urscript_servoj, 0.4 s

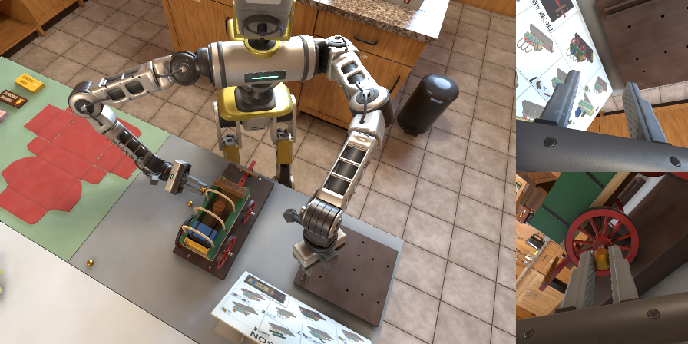R joints 39 81 -110 108 43 59 -145, 288 -235 58, 57 82 -1, 66 -47 -59, 16. L joints 109 0 -118 47 -71 78 -115, 616 56 236, 24 10 -97, -38 92 0, 46. Torso joints 383. Base. Camera 725 -123 953, -47 9 -88, 14 99 2
servoj([0.6774, 1.4170, -1.9130, 1.8774, 0.7464, 1.0216, -2.5385]) # right
rq_move(218) # right
servoj([1.8990, 0.0071, -2.0588, 0.8166, -1.2388, 1.3532, -2.0123]) # left
rq_move(149) # left
set_torso([0.383])
set_base([0.000, 0.000, 0.0000])

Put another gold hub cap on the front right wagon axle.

servoj([0.6775, 1.4124, -1.9097, 1.8811, 0.7509, 1.0135, -2.5431]) # right
rq_move(237) # right
set_base([0.000, 0.000, 0.0004])
